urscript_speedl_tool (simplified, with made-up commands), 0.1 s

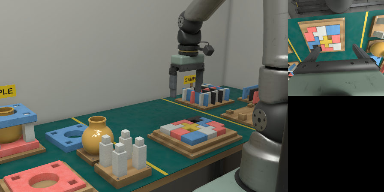R 144 246 964, 0 100 0, -77 0 -63, 109. Base. Camera 440, 1 27 96, 100 -2 0

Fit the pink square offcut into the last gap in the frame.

speedl(in_tool([0.000, 0.000, 0.000, 0.00, 0.00, 0.00]), a=5)
rq_move(0)
set_base([0.000, 0.000, 0.00])
